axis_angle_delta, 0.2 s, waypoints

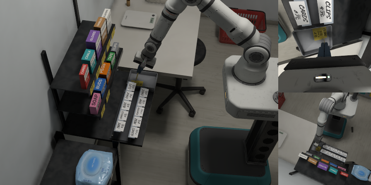R 607 -113 86, 32 -6 -95, 94 -11 32, 0. Camera 487 1201 1446, 6 -65 -76, -100 -9 0

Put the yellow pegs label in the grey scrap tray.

position: 0.0 -0.5 -1.0; rotation: 0.10 0.99 0.00 3.8; gripper: 0.0
